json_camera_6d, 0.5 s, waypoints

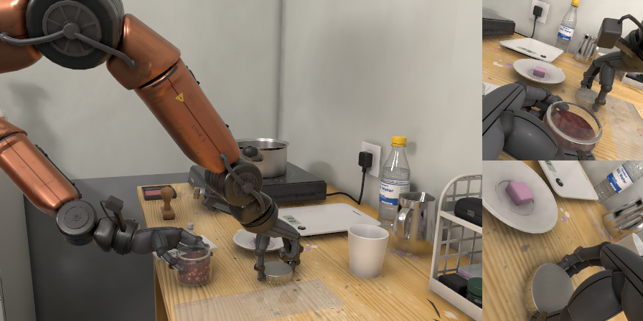R 63 194 745, -1 98 22, 79 -13 60, 54, tips 13 5 105, 20 72 105, 5 72 105, -8 34 55. L -83 176 729, 73 49 -47, -61 17 -78, 54, tips 13 -6 104, 18 -71 105, 3 -73 105, -10 -72 102. Camera 362, 1 -98 -21
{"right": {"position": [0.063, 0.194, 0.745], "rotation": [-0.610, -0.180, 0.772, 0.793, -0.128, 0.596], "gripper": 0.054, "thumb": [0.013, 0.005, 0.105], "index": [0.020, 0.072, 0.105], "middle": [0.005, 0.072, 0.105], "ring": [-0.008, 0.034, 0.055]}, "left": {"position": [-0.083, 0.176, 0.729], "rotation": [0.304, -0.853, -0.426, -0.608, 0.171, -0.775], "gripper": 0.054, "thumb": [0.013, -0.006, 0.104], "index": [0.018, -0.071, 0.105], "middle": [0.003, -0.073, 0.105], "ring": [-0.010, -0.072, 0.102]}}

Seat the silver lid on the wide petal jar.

{"right": {"position": [0.062, 0.186, 0.743], "rotation": [-0.610, -0.180, 0.772, 0.793, -0.128, 0.596], "gripper": 0.037, "thumb": [0.016, 0.044, 0.096], "index": [0.019, 0.052, 0.102], "middle": [0.005, 0.053, 0.101], "ring": [-0.008, 0.034, 0.051]}, "left": {"position": [-0.083, 0.178, 0.729], "rotation": [0.305, -0.852, -0.425, -0.609, 0.169, -0.775], "gripper": 0.039, "thumb": [0.014, -0.043, 0.096], "index": [0.017, -0.053, 0.103], "middle": [0.004, -0.061, 0.104], "ring": [-0.010, -0.066, 0.102]}}
